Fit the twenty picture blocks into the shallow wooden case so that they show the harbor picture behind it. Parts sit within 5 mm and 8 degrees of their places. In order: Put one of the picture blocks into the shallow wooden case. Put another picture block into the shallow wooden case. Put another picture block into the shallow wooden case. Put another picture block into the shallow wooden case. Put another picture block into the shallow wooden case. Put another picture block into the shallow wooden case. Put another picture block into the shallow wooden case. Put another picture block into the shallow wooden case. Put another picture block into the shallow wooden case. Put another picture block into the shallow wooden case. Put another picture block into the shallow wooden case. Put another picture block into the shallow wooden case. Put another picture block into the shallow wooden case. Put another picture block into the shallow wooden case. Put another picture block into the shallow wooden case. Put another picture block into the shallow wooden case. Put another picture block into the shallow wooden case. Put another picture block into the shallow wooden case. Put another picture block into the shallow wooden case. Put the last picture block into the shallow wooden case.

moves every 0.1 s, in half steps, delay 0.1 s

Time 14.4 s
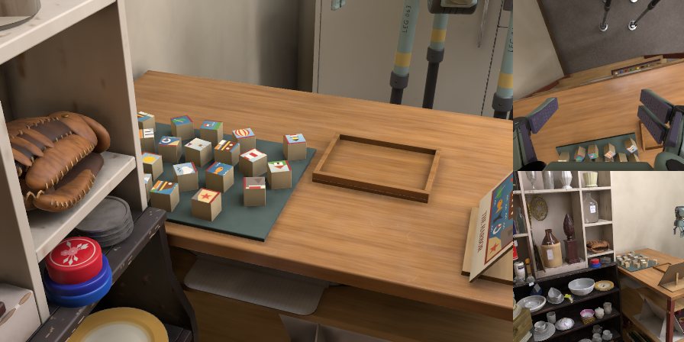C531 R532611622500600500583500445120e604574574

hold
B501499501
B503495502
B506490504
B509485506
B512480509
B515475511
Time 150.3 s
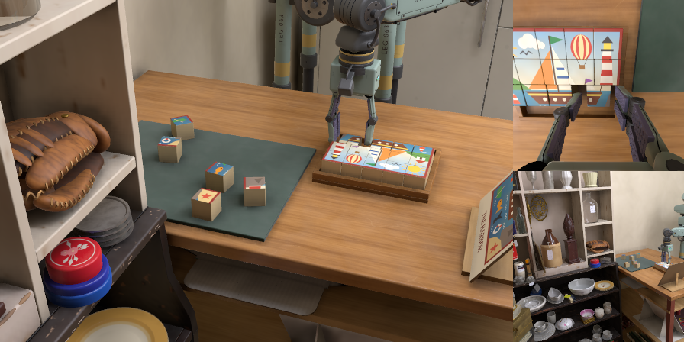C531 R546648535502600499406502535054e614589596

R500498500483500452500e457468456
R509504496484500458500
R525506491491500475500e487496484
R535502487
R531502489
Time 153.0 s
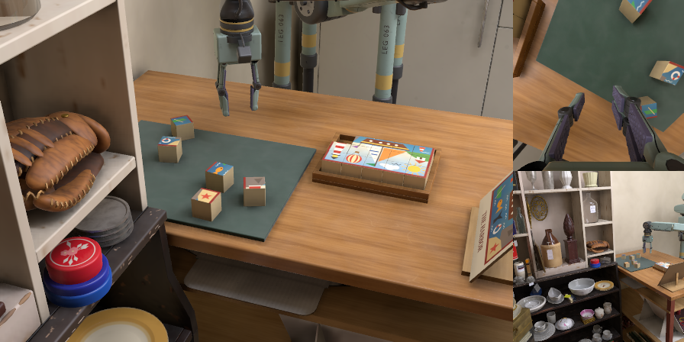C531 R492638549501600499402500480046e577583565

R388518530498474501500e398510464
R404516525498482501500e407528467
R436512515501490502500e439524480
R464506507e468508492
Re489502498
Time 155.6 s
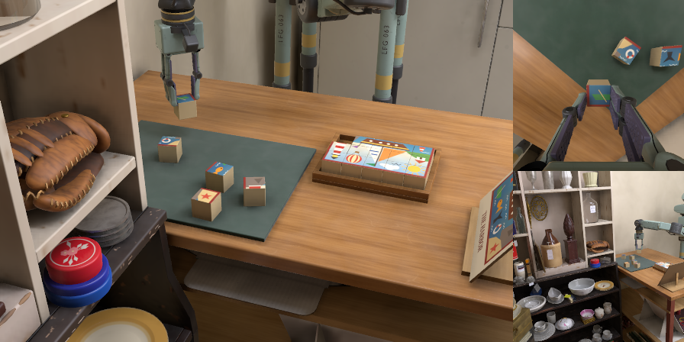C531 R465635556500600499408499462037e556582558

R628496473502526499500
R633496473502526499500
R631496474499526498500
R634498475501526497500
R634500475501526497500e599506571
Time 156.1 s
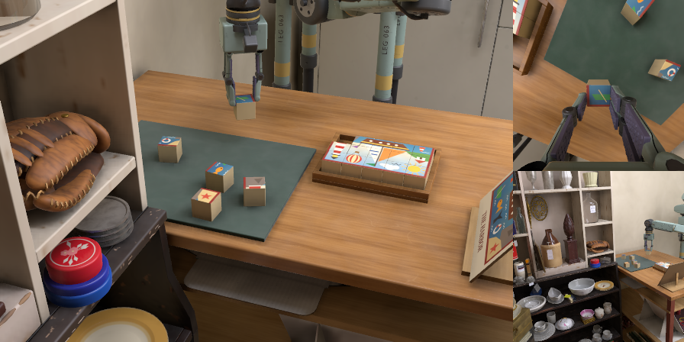C531 R497633550499600500402499483037e585588567

R636500474502526499500e595504579
R637502472500526500500e587494589
R633504473499526498500e575502585
R631506474499526498500e562498584
R631508474499526498500e554498582
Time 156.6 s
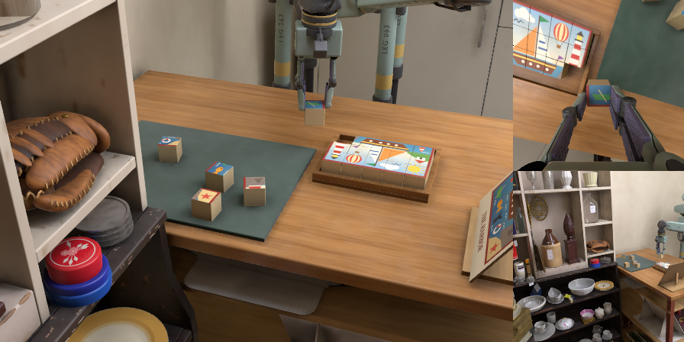C531 R532633543499600500400499506037e609590588

R631508474499526498500e544510571
R631510474501526497500e535500568
R631512474502524499500e529498562
R619510477500520500500e522504548
R602510481499514498500
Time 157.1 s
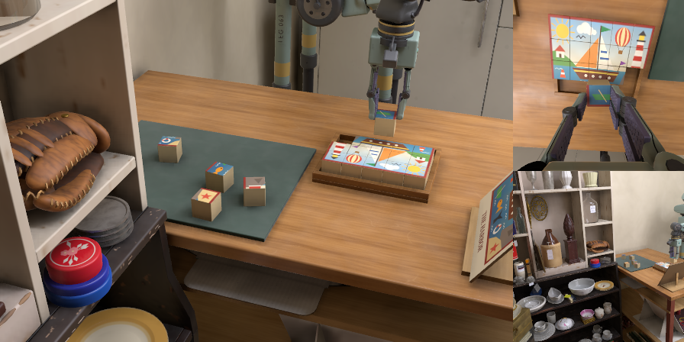C531 R566636536499600500404499528037e620590607

R569506486499508498500
R535504491
R514502496
hold
hold
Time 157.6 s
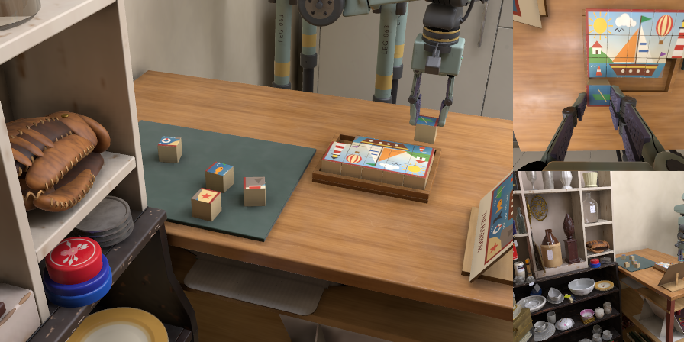C531 R582637533499600500406499535037e623593612

hold
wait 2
R497520499
R498538497
R498548497
R501542497
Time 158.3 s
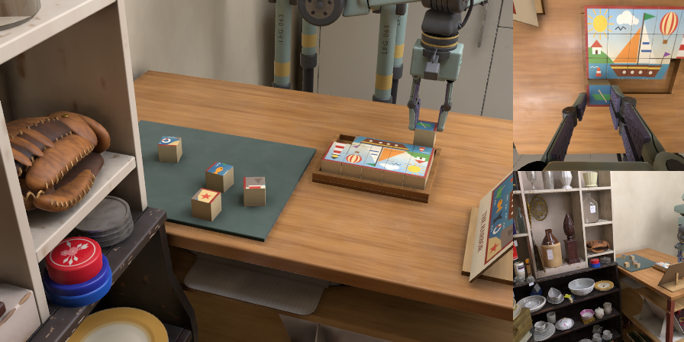C531 R582641533500600500406500535037e623595612

R502530499
R504520499499500498500
R504510499
R502504499500500500510
R500500500500500500509
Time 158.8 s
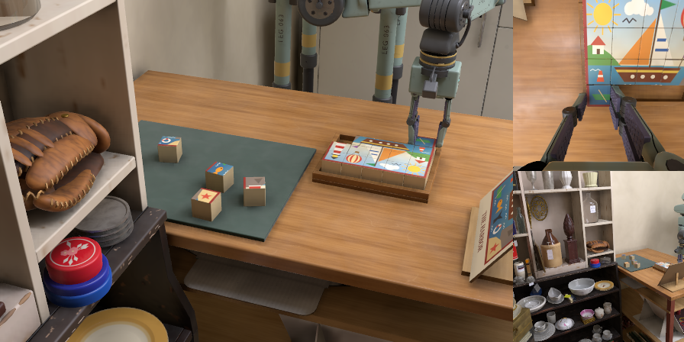C531 R582648532500600500406500535037e624598612

hold
R500500500
hold
hold
R500482500
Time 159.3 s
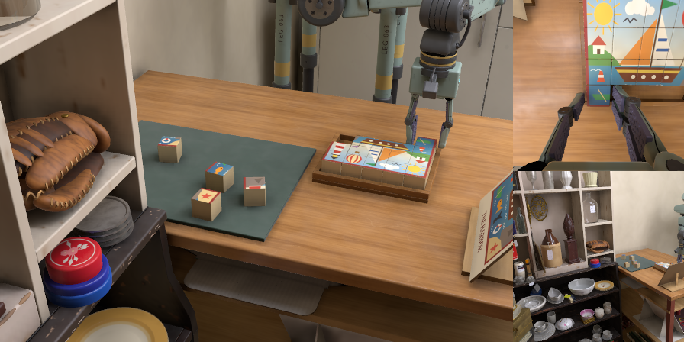C531 R582648532500600500406500535046e624598612

R494466499500496500500
R473458489500482500500
R446466476500462500500
R412474460500438500500
R389480451500420500500
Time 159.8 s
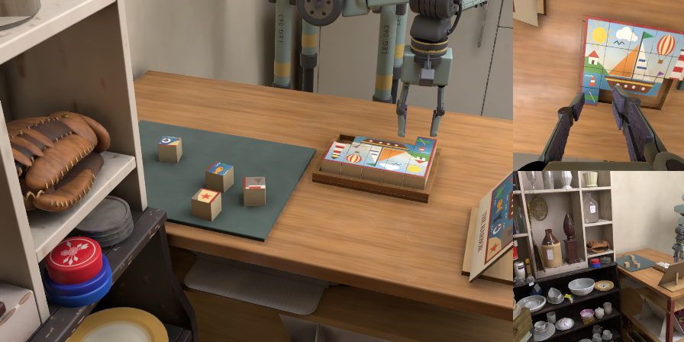C531 R575641529500600500401500517046e621593608

R373484444500410500500
R373488444500408500500
R373492444498406501500
R374498446498408501500
R372504443498406501500
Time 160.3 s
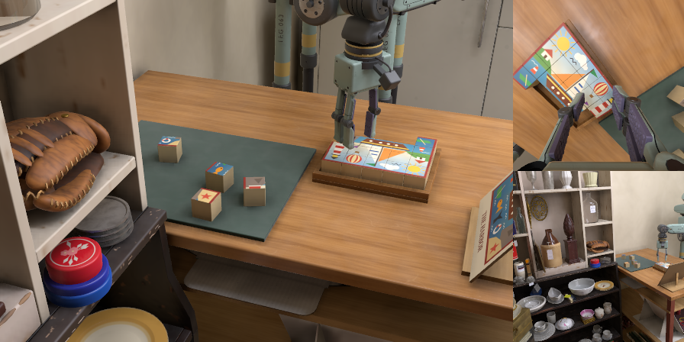C531 R543637515500600500420501441046e604583585

R373510444498408501500e408516417
R372514443498408501500e400524420
R376520445498414501500e395518430
R385520448497430499500
R405520457497452499500
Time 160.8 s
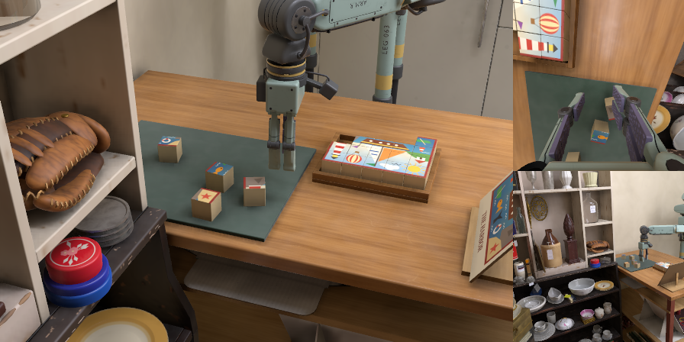C531 R510640501500600501486501401046e577583565

R438514471498474501500
R466508484498488501500
R488504493
hold
hold
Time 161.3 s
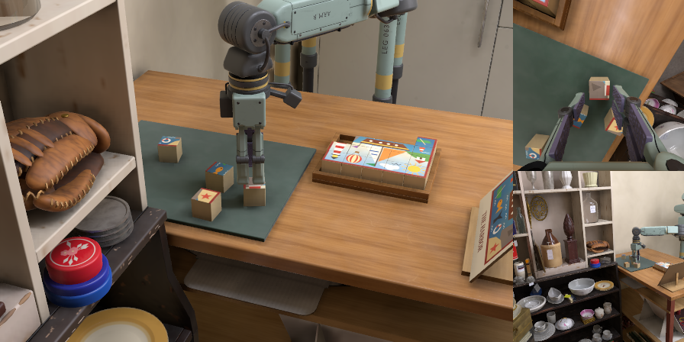C531 R498643495501600500503500400046e563585558

hold
hold
R502518499
R501532497
R502530499
R500516500500500500486
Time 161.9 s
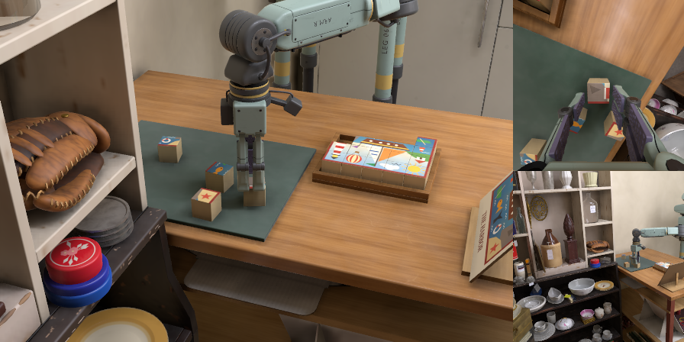C531 R498646495500600500503500400046e563587558

R503506501
hold
hold
R502500499
hold
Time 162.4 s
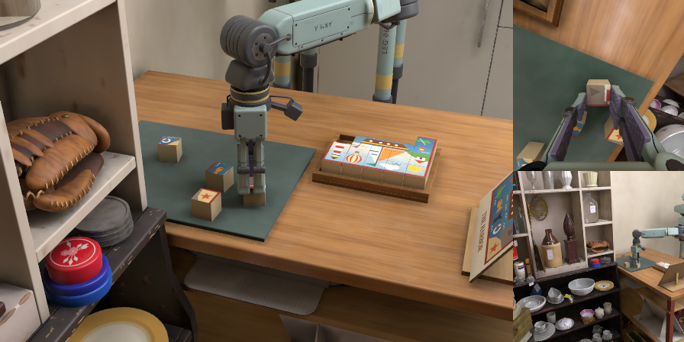C531 R498648495500600500503500400037e564588558

hold
R500478500
R500454500
R503434505500502500500
R512432514501504502500
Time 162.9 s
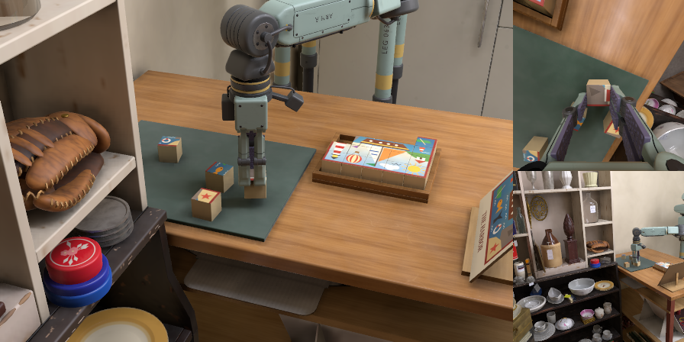C531 R499642495500600500503500400037e563586558

R535450535500510500500
R558474560500516500500
R579488580500520500500
R589492592503524501500e611504557
R592498597504526499500e613526560
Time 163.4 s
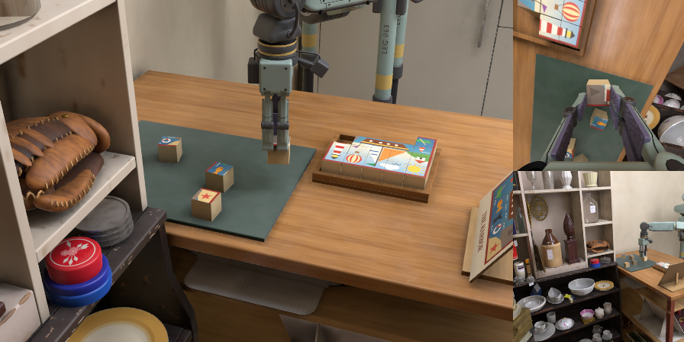C531 R511633508500600498490498400037e577578567

R593504595503526501500e608530566
R592510593502524499500e600522576
R590514594502522499500
R580516586503518498500
R570516574504514499500
